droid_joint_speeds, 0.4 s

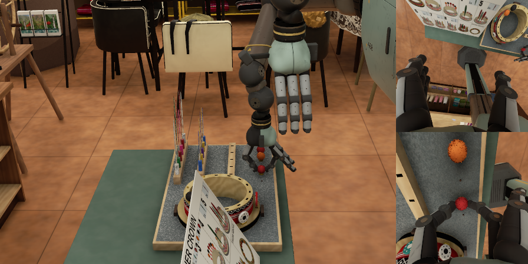R joints 77 56 -119 115 -56 -23 -29, 364 -283 833, -1 0 -100, -99 12 1, 18, tips 0 -20 144, 23 95 136, 0 17 146, -23 97 134. L joints 151 44 -121 130 -75 40 -100, 387 214 1258, 0 0 -100, 0 -100 0, 126, tips 0 76 145, 23 -74 147, 0 -74 147, -23 -74 147. Torso joints 847. Base. Camera 589 1218 1727, -2 -89 -45, -100 5 -5

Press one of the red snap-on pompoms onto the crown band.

[0.04, 0.00, -0.02, 0.03, -0.02, 0.01, 0.02, 0.97, 0.000, -0.023, 0.015, 0.000, -0.016, 0.013, 0.000, 0.034, 0.026, 0.000, -0.019, 0.013, 0.00, 0.00, 0.00, 0.00, 0.00, 0.00, 0.00, 0.00, 0.000, 0.000, 0.000, 0.000, 0.000, 0.000, 0.000, 0.000, 0.000, 0.000, 0.000, 0.000, 0.001, 0.000, 0.000, 0.000]
